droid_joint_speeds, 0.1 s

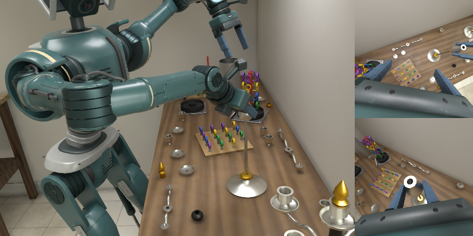R joints 98 31 -101 102 -89 34 6, 509 38 1056, 30 68 -67, 91 -41 0, 43. L joints 145 63 -122 118 -76 76 36, 437 261 1175, 41 -10 -91, -25 -97 0, 110. Torso joints 426. Base. Camera 686 -805 1439, -38 83 -41, 92 38 -10

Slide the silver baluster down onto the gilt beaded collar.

[-0.24, -0.02, -0.13, -0.03, -0.30, -0.21, 0.07, 0.70, 0.00, 0.00, 0.00, 0.00, 0.00, 0.00, 0.00, 0.00, 0.000, 0.000, 0.000, 0.00]
